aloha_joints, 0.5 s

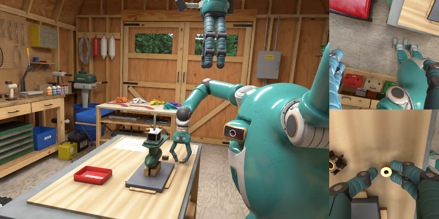R joints 75 86 -86 131 -102 65 76, 325 -294 31, 1 1 -100, -98 20 -1, 20, tips 0 -19 146, 12 18 147, -12 18 146. L joints 10 144 30 88 -33 109 -64, 305 316 504, 0 0 -100, 0 -100 0, 126, tips 0 75 145, 12 -74 147, -12 -74 147. Torso joints 476. Base. Camera 384 862 485, 3 -98 -17, -100 -4 5
[0.173, 2.507, 0.516, 1.529, -0.585, 1.896, -1.116, 1.00, 0.000, 0.075, 0.145, 0.012, -0.074, 0.147, -0.012, -0.074, 0.147, 1.312, 1.506, -1.507, 2.292, -1.783, 1.139, 1.321, 0.16, 0.000, -0.019, 0.146, 0.012, 0.018, 0.147, -0.012, 0.018, 0.146, 0.476, 0.000, 0.000, 0.000]

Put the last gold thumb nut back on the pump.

[0.173, 2.507, 0.516, 1.529, -0.585, 1.897, -1.116, 1.00, 0.000, 0.075, 0.145, 0.012, -0.074, 0.147, -0.012, -0.074, 0.147, 1.309, 1.500, -1.508, 2.286, -1.778, 1.137, 1.317, 0.08, 0.000, -0.013, 0.146, 0.012, 0.013, 0.147, -0.012, 0.014, 0.146, 0.476, 0.000, 0.000, 0.000]
